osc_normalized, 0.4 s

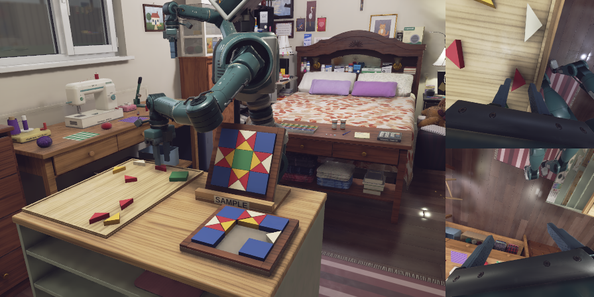R 343 -330 380, 0 0 -100, 0 100 0, 110. L 360 228 43, 0 1 -100, -58 -81 -1, 37. Base. Camera 181 1415 461, -3 -95 -31, -100 4 -3

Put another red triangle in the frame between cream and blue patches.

[0.000, 0.000, 0.000, 0.000, 0.000, 0.000, -1.00, -0.007, 0.010, -0.063, 0.000, 0.000, 0.000, 0.33, 0.000, 0.000, 0.000]
